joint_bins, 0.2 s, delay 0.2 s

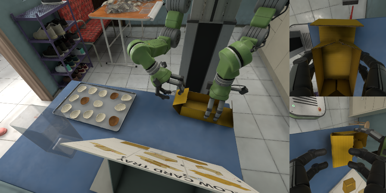R joints 17 -9 23 95 165 147 35, 429 -132 76, 5 66 -75, 6 75 66, 49, tips 18 -32 131, 18 32 131, -18 33 131, -18 -32 131. L joints -25 -10 46 71 128 138 -33, 445 31 46, 0 0 -100, 100 -8 0, 103, tips 19 57 148, 18 -63 150, -18 -63 149, -18 56 148. Torso joints 713. Base. Camera 901 -126 555, -65 -21 -73, -26 96 -5

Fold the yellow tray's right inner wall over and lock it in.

111 127 124 132 124 108 149 98 128 128 128 128 128 128 128 128 128 128 128 128 128 128 128 128 128 128 128 178 128 128 128 128 128 128 128 128 128 128 128 128 128 128 128 128
